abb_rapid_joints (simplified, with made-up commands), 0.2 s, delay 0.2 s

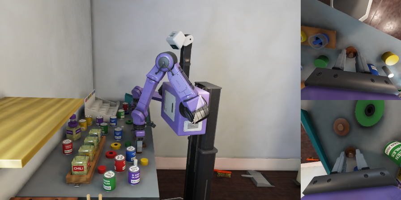R joints 124 140 60 133 20 130 -130, 233 -493 27, 0 0 -100, 99 -17 0, 31. L joints 154 -14 33 130 -2 -24 50, 322 60 27, 0 0 -100, 0 100 0, 32. Torso joints 724. Base. Camera 548 1180 627, -24 -94 -26, -97 24 4
T_ROB_R: MoveAbsJ [124.3,140.5,60.2,133.4,20.2,129.7,-129.7], v10, fine, tool0;
T_ROB_R: g_MoveTo 31.5;
T_ROB_L: MoveAbsJ [154.0,-14.3,33.2,130.0,-2.4,-24.2,49.9], v10, fine, tool0;
T_ROB_L: g_MoveTo 31.5;
Set_torso [724.3];
Set_base [0.0,0.0,0.0];

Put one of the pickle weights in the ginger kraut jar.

T_ROB_R: MoveAbsJ [124.3,140.8,60.0,133.8,19.9,129.3,-129.5], v10, fine, tool0;
T_ROB_R: g_MoveTo 9.5;
T_ROB_L: MoveAbsJ [153.8,-14.3,33.1,130.3,-2.8,-23.2,49.6], v10, fine, tool0;
T_ROB_L: g_MoveTo 9.5;
Set_base [0.1,0.0,0.0];
